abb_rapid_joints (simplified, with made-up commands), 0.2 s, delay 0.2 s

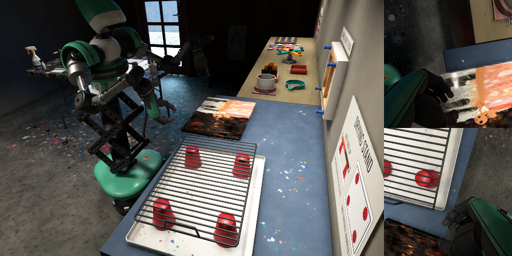R joints 60 41 -14 76 57 -101 117, 632 -346 1001, 45 72 -53, -4 -57 -82, 22, tips 15 29 124, 21 65 125, 4 65 125, -12 66 121, -28 68 109. L joints 55 25 -19 97 44 -108 145, 607 171 998, 52 -67 -53, 10 -57 81, 22, tips 15 -28 125, 21 -66 125, 4 -65 125, -13 -66 121, -27 -68 109. Torso joints 230. Base. Camera 1069 -1143 1480, -34 78 -52, 93 37 -5
T_ROB_R: MoveAbsJ [60.1,40.9,-14.1,75.6,56.7,-101.3,117.0], v10, fine, tool0;
T_ROB_R: g_MoveTo 21.7;
T_ROB_R: Set_thumb [14.8,28.7,124.2];
T_ROB_R: Set_index [20.8,65.5,125.3];
T_ROB_R: Set_middle [4.2,65.1,125.5];
T_ROB_R: Set_ring [-12.3,66.0,121.3];
T_ROB_R: Set_little [-27.7,68.0,109.1];
T_ROB_L: MoveAbsJ [54.6,25.5,-19.3,97.4,43.8,-107.6,144.6], v10, fine, tool0;
T_ROB_L: g_MoveTo 22.4;
T_ROB_L: Set_thumb [15.3,-27.9,124.7];
T_ROB_L: Set_index [21.1,-65.7,125.1];
T_ROB_L: Set_middle [3.9,-64.9,125.2];
T_ROB_L: Set_ring [-12.8,-66.0,121.2];
T_ROB_L: Set_little [-27.4,-68.4,109.2];
Set_torso [229.7];
Set_base [0.0,0.0,0.0];

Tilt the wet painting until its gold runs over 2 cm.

T_ROB_R: MoveAbsJ [47.0,40.5,-7.5,87.8,60.5,-96.6,123.0], v300, fine, tool0;
T_ROB_R: g_MoveTo 33.0;
T_ROB_R: Set_thumb [14.8,21.7,124.2];
T_ROB_R: Set_index [20.8,72.5,125.3];
T_ROB_R: Set_middle [4.2,72.1,125.5];
T_ROB_R: Set_ring [-12.3,73.0,121.3];
T_ROB_R: Set_little [-27.7,75.0,109.1];
T_ROB_L: MoveAbsJ [44.5,25.9,-14.8,104.2,45.6,-100.8,144.8], v300, fine, tool0;
T_ROB_L: g_MoveTo 33.3;
T_ROB_L: Set_thumb [15.3,-20.9,124.7];
T_ROB_L: Set_index [21.1,-72.7,125.1];
T_ROB_L: Set_middle [3.9,-71.9,125.2];
T_ROB_L: Set_ring [-12.8,-73.0,121.2];
T_ROB_L: Set_little [-27.4,-74.4,109.2];
Set_base [0.1,-0.2,0.0];
